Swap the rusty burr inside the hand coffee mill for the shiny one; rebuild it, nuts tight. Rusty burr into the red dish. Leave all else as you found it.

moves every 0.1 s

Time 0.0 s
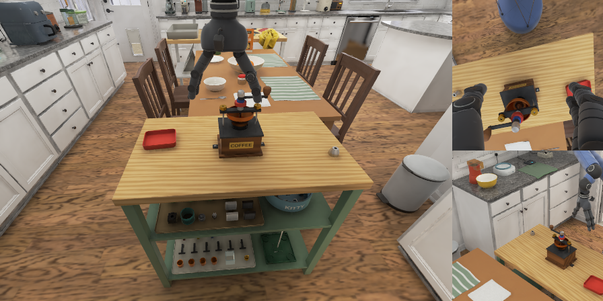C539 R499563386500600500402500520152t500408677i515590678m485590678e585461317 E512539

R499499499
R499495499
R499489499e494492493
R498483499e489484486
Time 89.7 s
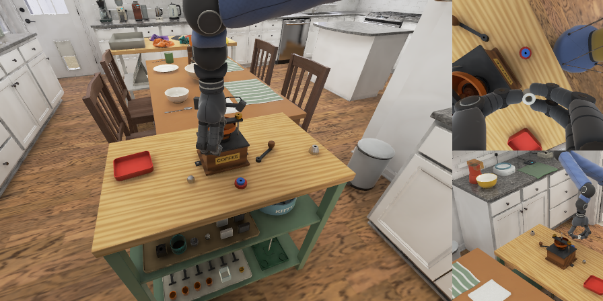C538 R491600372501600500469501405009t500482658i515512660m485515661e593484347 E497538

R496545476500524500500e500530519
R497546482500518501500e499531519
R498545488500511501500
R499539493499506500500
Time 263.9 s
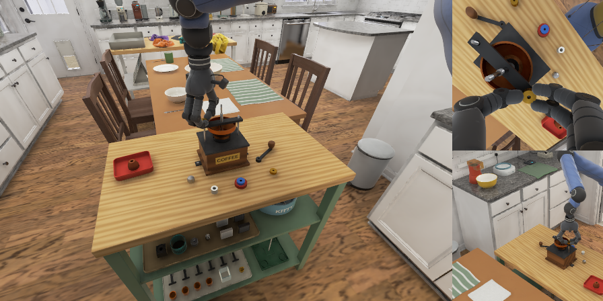C538 R482592401500600500445500417013t500481658i515517659m485516659e577482350 E497538

R498499498500537500500
R498499499500517500500t500511494i500491496m500491496
hold
Rt500510495m500492496
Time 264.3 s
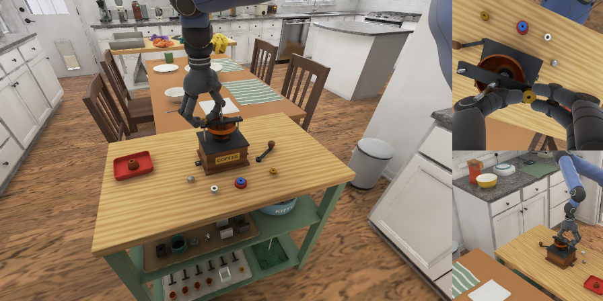C538 R482592401500600500420500440013t500481658i515517659m485516660e578485352 E497538

Ri500492496
R497500499500498500500t500505498i500496498m500496498e496497499
R497500499500497500500t500499500i500500501m500499500e494492496
R498499499501496499500t500499500i500502500m500502500
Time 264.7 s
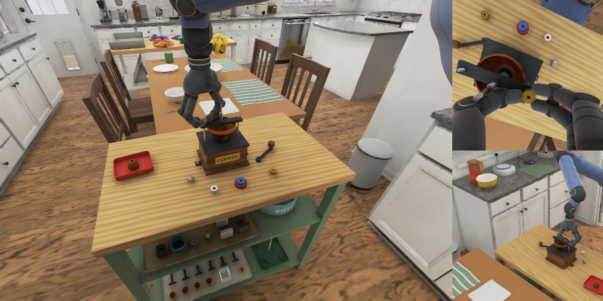C538 R481592401500600499421499439014t500480658i515516659m485517660e577483351 E497538

R498499500501494499500t500498500i500503500m500503500
R499500500500491500500
R499500499500487500500
R499499499500476500500t500500499
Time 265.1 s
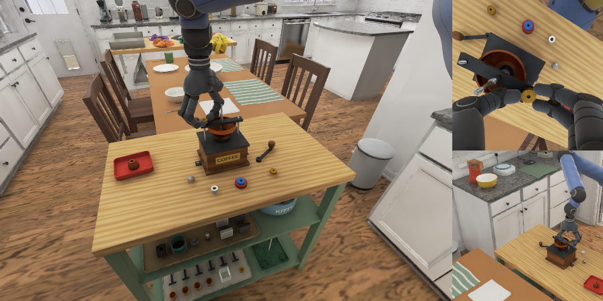C538 R481592401500600500429500429019t500478658i515519659m485519660e576482350 E497538

R498498499500461500500e494489493
R498498499500452500500
R499498499500449500500e492485491
R499499499500449500500
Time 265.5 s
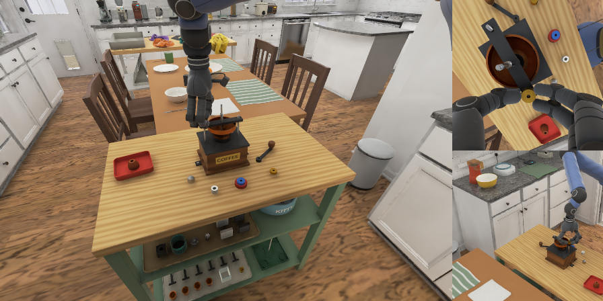C538 R481592401500600500487500401019t500478658i515519659m485520660e573476346 E497538

R499499499500449501500t500501500e491486490
R498499499500449501500
R498498499500449500500
R499498498500449500500
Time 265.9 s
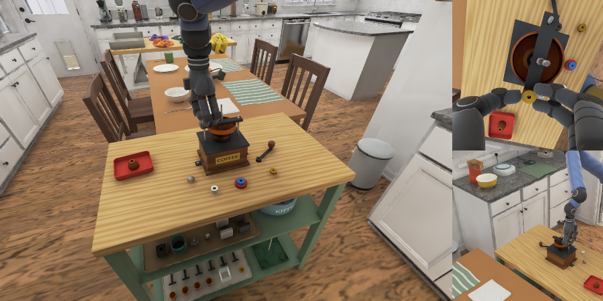C538 R481592401500600500559500419018t500479658i515519659m485520660e569469341 E497538

R499498499500449500500e489485488
R499499499500449501500
R499499498500462501500
R500499499500484500500
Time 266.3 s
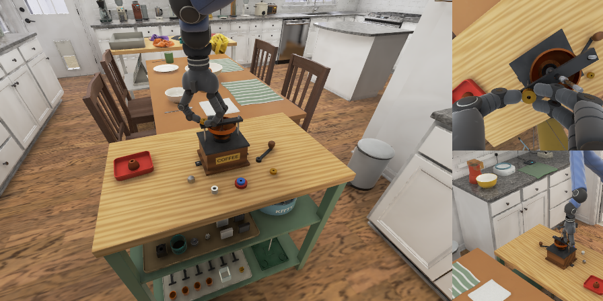C538 R481592401500600500597500475018t500479658i515519659m485520660e565463337 E497538

hold
R499499499
hold
hold
R499498499501501500500t500500501i500496501m500496500
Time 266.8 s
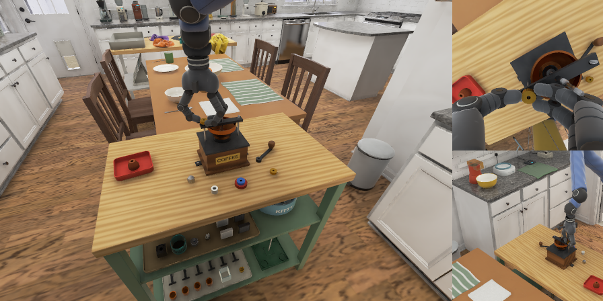C538 R481592401500600500597500477019t500478658i515519659m485520660e564463336 E497538

R499499499500503500500
R499499499500505500500i500501500m500501500
R499499499500506500500t500505497i500499498m500497498
R499499499500509500500t500510495i500495497m500494496
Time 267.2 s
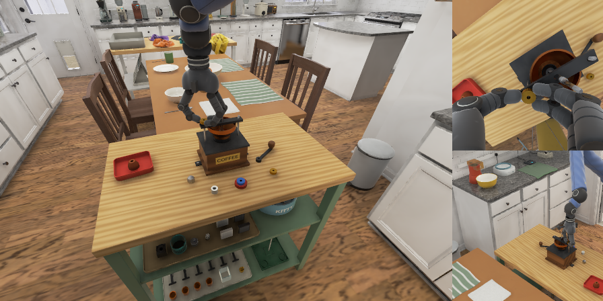C538 R481592401500600500596500471017t500479658i515518659m485518660e565464337 E497538

R499499499500515500500t500512493i500492496m500491495
R499498499501530500500t500511495m500491496e513520517
R500498499501544500500t500511495i500492497m500490496
R500498499500550500500t500512494i500491496m500489495
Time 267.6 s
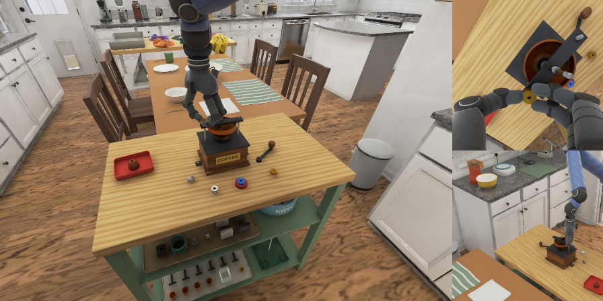C538 R481592401500600500576501435012t500482657i515516658m485517659e571470342 E497538

R499498499500551499500t500513493m500488495
R499499498500549499500t500514493i500491496m500488495
R499498498500545500500t500512494e506514509
R499499498500544500500t500511495i500493497m500490496e502507505
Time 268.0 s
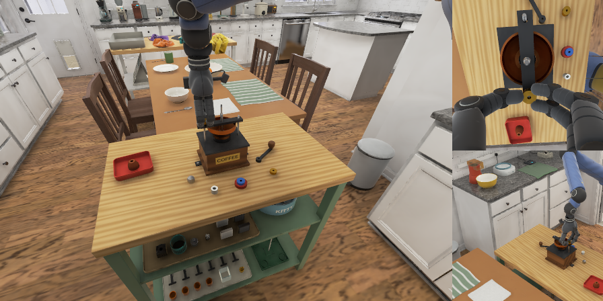C538 R481592401500600500514500401011t500482658i515515658m485517659e574477347 E497538

R499499498500546499500t500510495i500494497m500491496
R499499498500549499500t500509496i500495498m500492497e504514509
R499499498500550500500t500508496m500493497
R498499498501551500500i500495498
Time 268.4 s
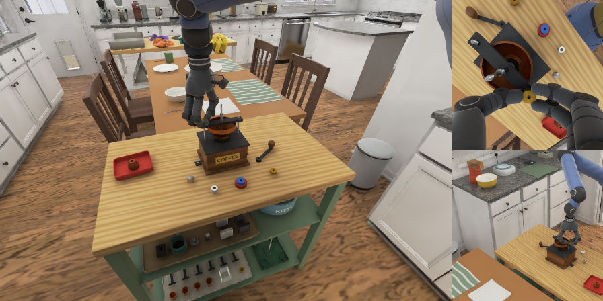C538 R482592401500600500445500416012t500481658i515515659m485517660e577481350 E497538

R498499498500537499500i500496498e502511508
R498499499500517499500t500507496
hold
R498499499500500500500m500494498
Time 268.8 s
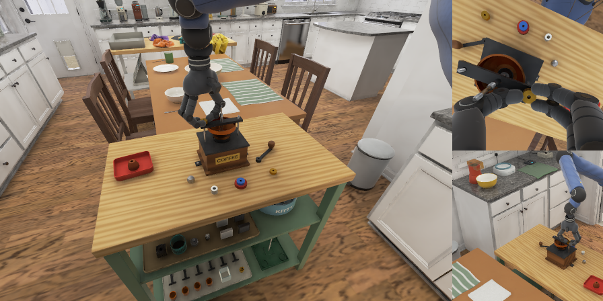C538 R482592401500600500420500440012t500481658i515515659m485517660e577484351 E497538

hold
R498499499500499500500t500504499i500498499m500497499
R498499499500497500500t500499500i500500501m500500499e495495497
R498499499500495500500t500498500i500502500m500501500e494492496
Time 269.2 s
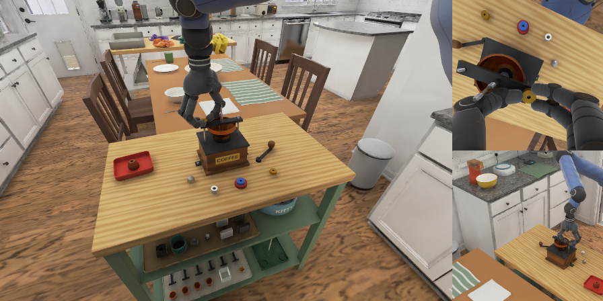C538 R482592401500600500421500439014t500480659i515516659m485517660e577483351 E497538

R498499499500494500500t500497500i500503500m500503500
R498500500500492500500
R499500500500488500500
R499499499500476500500
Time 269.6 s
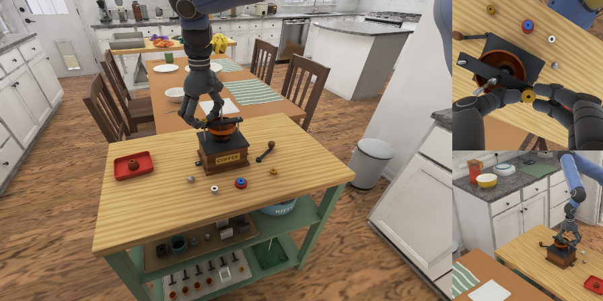C538 R481592401500600500429500430019t500477659i515519659m485520660e576481350 E497538

R499498499500461500500e493489493
R499498499500452500500
R498498499500449500500
R498499499500449500500e490486490
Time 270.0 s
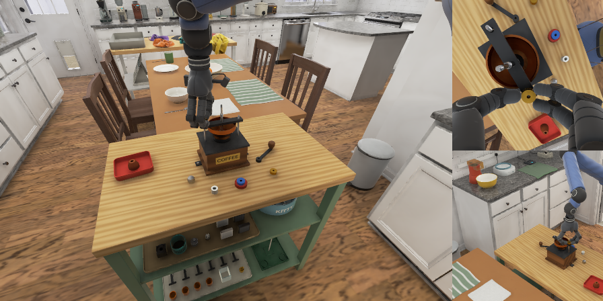C538 R481592401500600500486500401020t500477659i515519659m485520660e573476346 E497538

R499499499500449500500
R499498499500449500500
R498498499500449501500e490486489
R498499499500449501500i500501500
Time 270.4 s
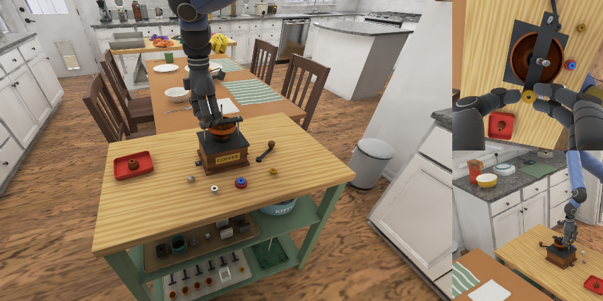C538 R481592401500600499559499419020t500477659i515519659m485520660e569468341 E497538

R499498499500449500500
R499498498500448500500t500501500
R499499498500463501500e491490491
R499499499501484501500
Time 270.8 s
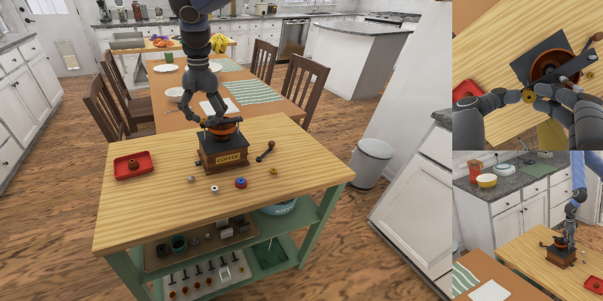C538 R481592401500600500597500475019t500478659i515520660m485520660e564462335 E497538

hold
R500499499500500500500
hold
Ri500499501m500498500
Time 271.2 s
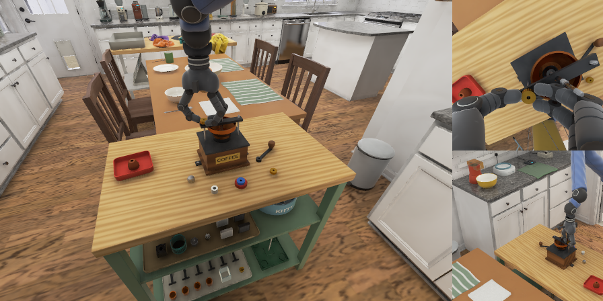C538 R481592401500600500598500478019t500478659i515520660m485520660e564462335 E497538

R498499498500501500500t500501499i500499500m500499499e501505506
R499499499500503500500t500506497i500496498m500496498e504508509
R499499499500504500500t500513494i500491496m500491496e506511510
R499499499500505500500t500517490i500487493m500487493e506512510
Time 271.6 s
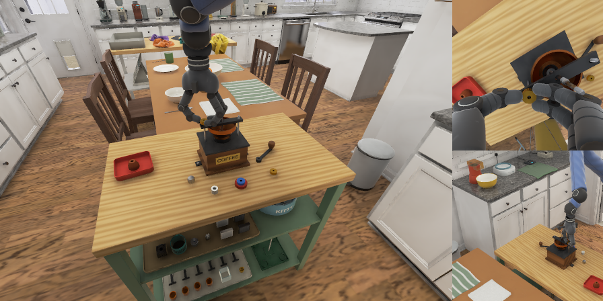C538 R481592401500600500597500475014t500481657i515517659m485518659e566464337 E497538

R500498499500509500500t500515491e505510508
R500498499500513500500t500515492i500489495m500487494
R500498499501525499500i500490496
R500498499501540499500t500514493i500491496m500488495
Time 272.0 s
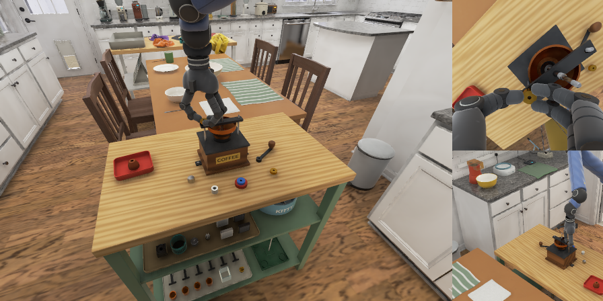C538 R481592401500600500589500454011t500482657i515515658m485517659e568467340 E497538

R500498499500549500500t500513493i500492496m500489495
R500499499500551500500t500512494i500493497m500490496e511518514
R500499498500551500500t500510494i500494497m500491496
R499499498500552499500t500509495m500492496
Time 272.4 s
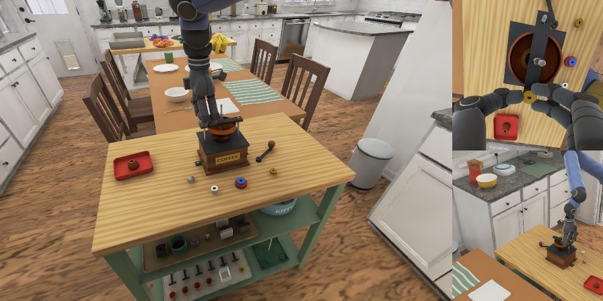C538 R481592401500600500535500406012t500482658i515515659m485517659e573474345 E497538

R499499498500551499500i500495497e505513509
R499499498501547500500i500495498m500493497e502507505
R499499498501544500500t500508496
R499499498500545500500t500509496m500492497
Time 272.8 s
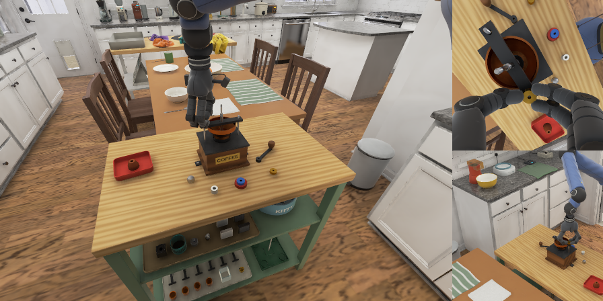C538 R481592401500600500473500404012t500482658i515516659m485517659e576478348 E497538

R498499498500548499500e503515510
R498499498500542499500
R497499498500524500500
hold
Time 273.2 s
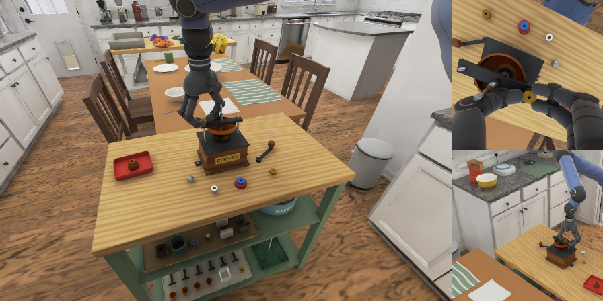C538 R482592401500600500420500440012t500482658i515516659m485517659e578483351 E497538

Rt500508496i500496498m500493497
hold
Rt500505497i500497498m500496498
R497499499500497499500t500501500i500499500m500499500e494494497
R497499499500495499500t500499500i500501500m500501500e493491495
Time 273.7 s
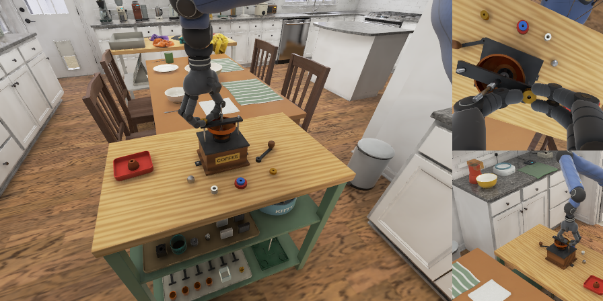C538 R481592401500600500421500439013t500481658i515516659m485517659e577482350 E497538

R498499499500494500500t500498500i500503500m500503500
R498499499500493500500
R498499499500489500500
R498499499500480500500
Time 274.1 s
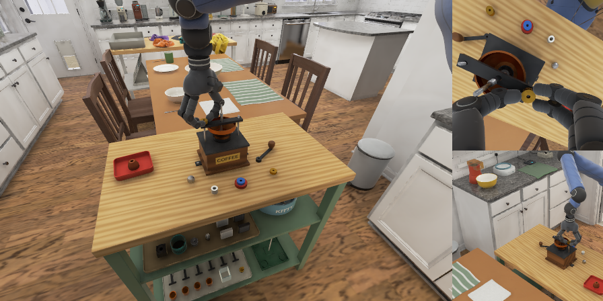C538 R481592401500600500428500431019t500478658i515518659m485520659e576480349 E497538

R499499499500465500500e493490494
R499499499500454500500
R498498499500450500500
R498498500500449500500e490486490
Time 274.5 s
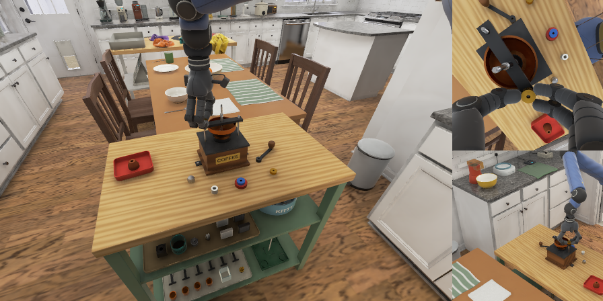C538 R481592401500600500481500402019t500478658i515519659m485520659e573475346 E497538

R499499499500449500500
R499499499500449500500e490485489
R498499499500449501500
R498498499500449501500
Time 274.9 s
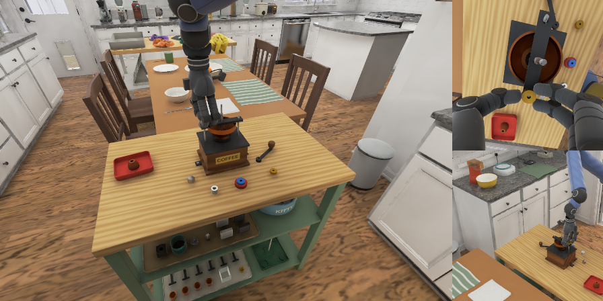C538 R481592401500600500554500416019t500478658i515519659m485520659e568468341 E497538

R499498499500449500500e487485488
R499498499500448500500
R498498498500457500500
R499499498500478501500
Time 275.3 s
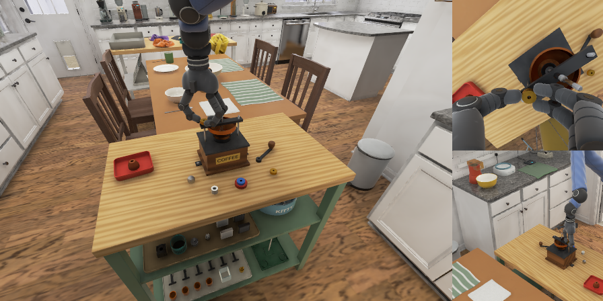C538 R481592401501600500596499473019t500478658i515519659m485520659e563462335 E497538

hold
R501499500500500500500
R499499499
hold
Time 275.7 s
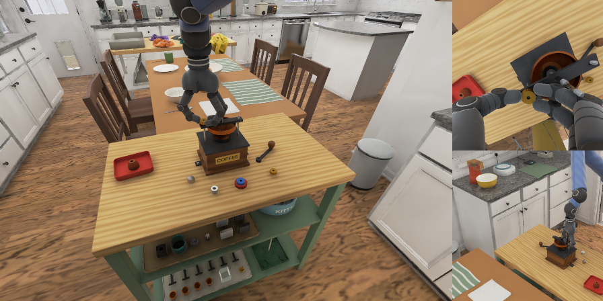C538 R481592401500600500598500478019t500478658i515519659m485520659e563462335 E497538

hold
R500499499501502500500t500505500i500498501m500497501
R500499499500503500500i500496501m500496500e504507506
R499499499500504500500t500501500i500501501m500501500e506511509
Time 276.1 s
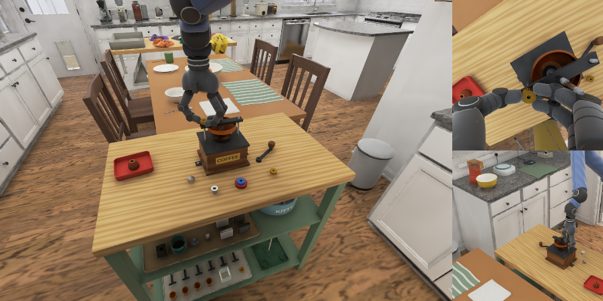C538 R481592401500600500597500476016t500480659i515518660m485518660e564462336 E497538

R499499499500506500500t500507496i500497498m500497498e507511510
R500499499500510500500t500513493i500492495m500491495
R500499499500516500500t500516491i500488494m500488494
R500499499500530500500i500490494
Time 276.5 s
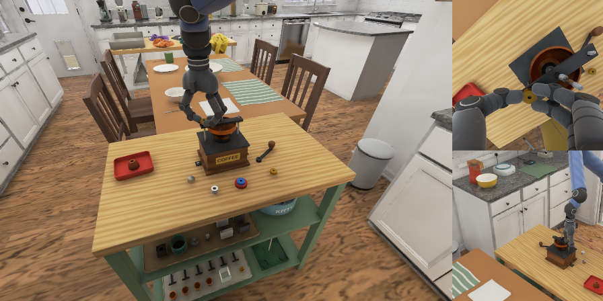C538 R481592401500600500592500461012t500482658i515516659m485517659e567466338 E497538

R500498499501543500500i500490495
R500498499501550499500t500513493i500491496m500490496
R500498498500552499500i500492496m500491496e508517513
R500498498500551500500t500512494i500493497
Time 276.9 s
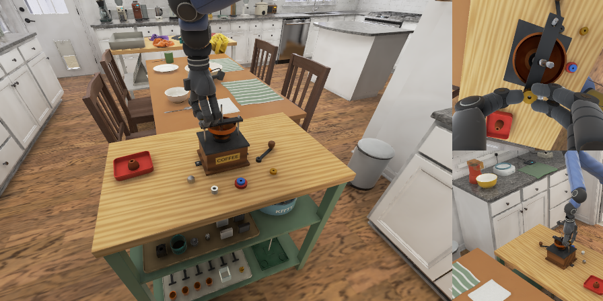C538 R481592401500600500547500412012t500482658i515515659m485517659e571472343 E497538

R500499498500551500500m500492497
R499499498500550500500t500510494i500494497m500493497e505514510
R499499498500547499500i500495497e501507505
R498498497501545499500t500509495m500493497
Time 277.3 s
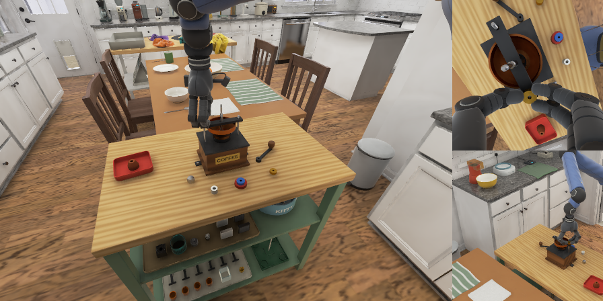C538 R481592401500600500476500403012t500482658i515516659m485517659e574477347 E497538

R498499497501546500500e505514509
R498499498500548500500i500495498m500494498
R498499498500538500500
R497499498500518499500
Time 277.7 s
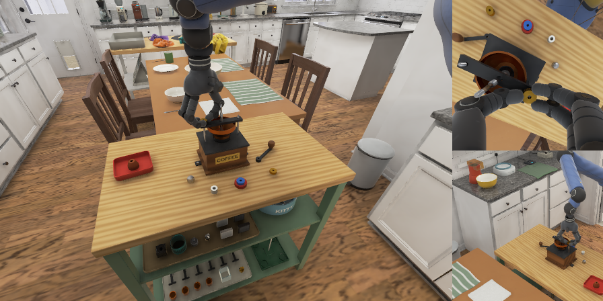C538 R482592401500600500423500437012t500482658i515516659m485517659e577482350 E497538

hold
R497499499500500500500
hold
hold
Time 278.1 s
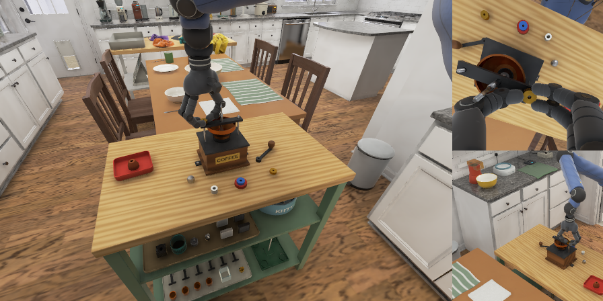C538 R482592401500600500420500440012t500482658i515516659m485517659e577483351 E497538

R497499499500499499500t500504498i500498499m500497499
R497499498500497499500t500499500i500500501m500499500
R497499499500496500500t500498500i500502500m500502500
R498499499500495500500t500498500i500503500m500503500
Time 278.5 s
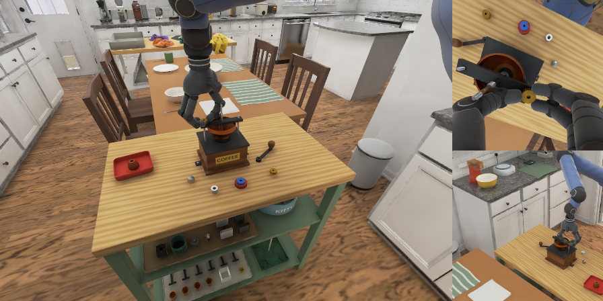C538 R482592401500600500422500437015t500479659i515516660m485517659e577483351 E497538

R498499499500491500500
R498499499500487500500e497496498
R499499499500476500500t500501499
R499498499500462500500
